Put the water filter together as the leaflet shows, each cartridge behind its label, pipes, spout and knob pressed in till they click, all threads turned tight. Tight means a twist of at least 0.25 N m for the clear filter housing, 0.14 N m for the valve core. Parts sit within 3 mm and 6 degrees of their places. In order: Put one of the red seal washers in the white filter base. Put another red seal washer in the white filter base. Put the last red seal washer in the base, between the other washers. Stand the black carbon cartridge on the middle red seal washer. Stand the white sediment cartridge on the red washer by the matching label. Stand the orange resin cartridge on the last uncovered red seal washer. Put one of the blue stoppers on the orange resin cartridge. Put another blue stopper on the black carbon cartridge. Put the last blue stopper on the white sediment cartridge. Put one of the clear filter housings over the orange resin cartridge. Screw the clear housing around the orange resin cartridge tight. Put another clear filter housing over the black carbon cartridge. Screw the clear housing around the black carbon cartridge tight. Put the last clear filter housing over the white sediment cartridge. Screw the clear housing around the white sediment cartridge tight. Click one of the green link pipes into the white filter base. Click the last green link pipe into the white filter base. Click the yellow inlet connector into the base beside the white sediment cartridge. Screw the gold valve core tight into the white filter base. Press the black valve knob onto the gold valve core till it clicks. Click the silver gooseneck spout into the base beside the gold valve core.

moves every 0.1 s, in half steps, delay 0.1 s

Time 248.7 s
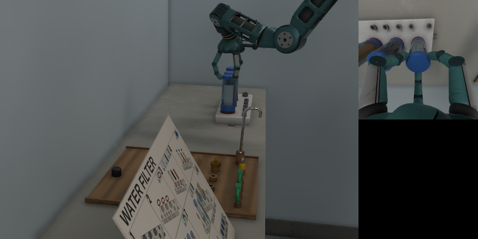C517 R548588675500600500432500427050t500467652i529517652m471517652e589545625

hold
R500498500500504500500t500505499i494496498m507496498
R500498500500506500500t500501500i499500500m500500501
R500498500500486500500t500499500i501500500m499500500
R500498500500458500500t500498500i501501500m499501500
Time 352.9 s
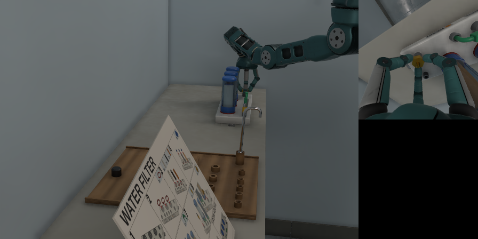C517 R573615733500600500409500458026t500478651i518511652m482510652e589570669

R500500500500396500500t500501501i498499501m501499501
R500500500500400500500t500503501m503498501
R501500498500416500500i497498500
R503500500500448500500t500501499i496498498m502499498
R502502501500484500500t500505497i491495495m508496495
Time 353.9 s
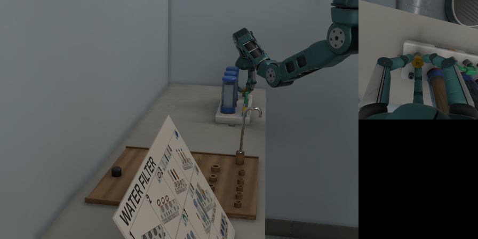C517 R573616733500600500442500418023t500479651i516509652m483510652e592582665

R502498501501584498500t500506498i492495496m509495496
R502498501500552500500t500502500i497498499m503498499
R502498501500518500500t500499500i501500500m499500500
R502500501500472500500t500498500i501501500m499501500
R500500500500434500500t500498500i502501500m498501500
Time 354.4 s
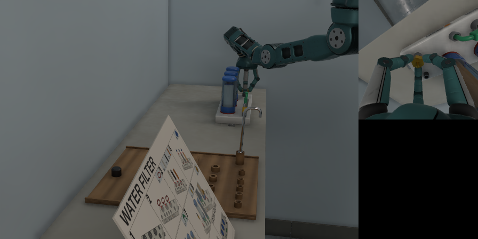C517 R573616733500600500406500466024t500478652i517510652m482510652e588567670

R500500497500408500500t500497500
R501500498500396500500t500501501
R502500501500400500500t500502500i497498499m503498499
R502500501500416500500t500506498i492495497m508495497
R500500500500448500500t500510496i487492494m514492494
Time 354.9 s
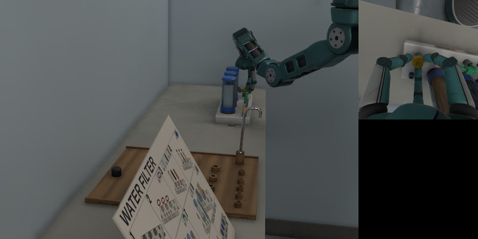C517 R573615733500600500458500409028t500477652i519511652m481511652e594584664

R500502500500484500500t500509496i487492493m513493493
R500500500500528500500m512493494
R500500500500566500500
R500500500500592500500i488493494
R500500500500604500500
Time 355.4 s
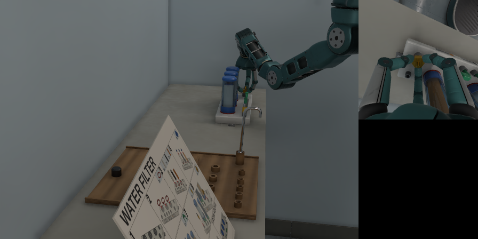C517 R573616733500600500458500409021t500480651i516509651m484509651e594584664

R500500500501598498500
R500500500501584498500t500505498i491495496m509495496
R501500498500552500500t500502500i497498499m503498499
R501500498500518500500t500499500i501500500m499500500
R500500500500472500500t500499500i501501500
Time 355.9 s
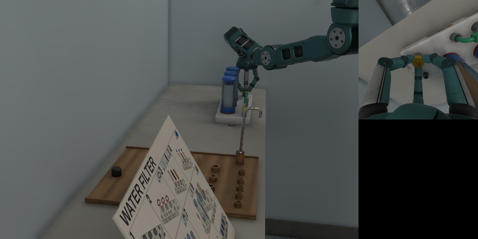C517 R573616733500600500406500465022t500480651i517510652m484509652e588568670

R500500500500434500500t500498500i502501500m499501500
R501500498500408500500t500498500i502501500m498501500
R500500500500396500500t500500501i499499500m501500500
R500500500500400500500t500505498i493496497m507496497
R500500500500416500500t500509497i487493495m513493495
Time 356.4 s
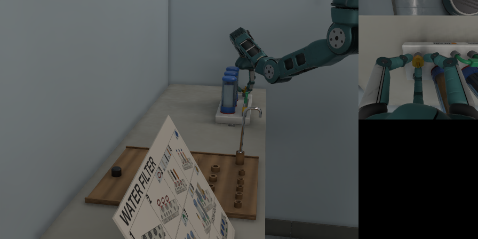C517 R573616733500600500442500418028t500477652i519511652m481511652e592582665

R502500501500448500500t500510496i486492494m513493494
R502500501500484500500t500506498i490494496m509495496
R502500501500528500500t500506498i490494495
R500500500500566500500t500507497i488493494m511494494
R500500500500592500500
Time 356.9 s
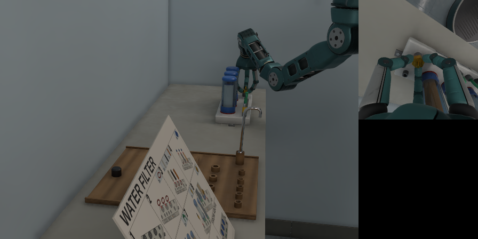C517 R573616733500600500472500404022t500480651i517510652m484509651e595586663

R500500500500604500500
R500500500501600498500
R501500498501584498500
R501500498500550500500
hold
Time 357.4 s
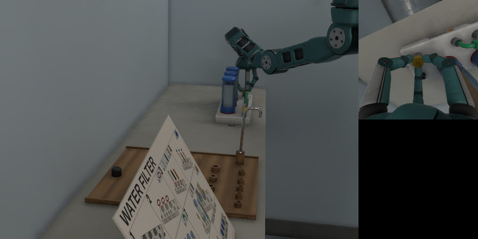C517 R573616733500600500409500458022t500480651i516510652m484509651e589571669

R503498500500504500500
hold
R501500498
Rt500506498i492495496m508495496
R501500498500500500500t500502499i497498499m503498499
R501500498500496500500t500499500i501500500m499500500
